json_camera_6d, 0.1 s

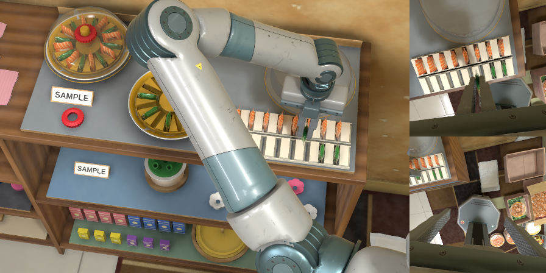R 440 48 1207, 1 51 86, 88 40 -25, 128. L 225 -12 1507, 1 51 86, 97 20 -13, 9. Base. Camera 2213, -1 -51 -86
{"right": {"position": [0.440, 0.048, 1.207], "rotation": [0.474, -0.758, 0.447, 0.880, 0.402, -0.251], "gripper": 0.128}, "left": {"position": [0.225, -0.012, 1.507], "rotation": [0.235, -0.839, 0.491, 0.972, 0.198, -0.126], "gripper": 0.009}, "base": [0.000, 0.000, 0.000]}

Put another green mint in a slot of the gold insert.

{"right": {"position": [0.439, 0.048, 1.208], "rotation": [0.474, -0.758, 0.447, 0.880, 0.402, -0.252], "gripper": 0.128}, "left": {"position": [0.169, -0.045, 1.508], "rotation": [0.575, -0.708, 0.410, 0.818, 0.491, -0.299], "gripper": 0.007}, "base": [0.000, 0.000, 0.000]}
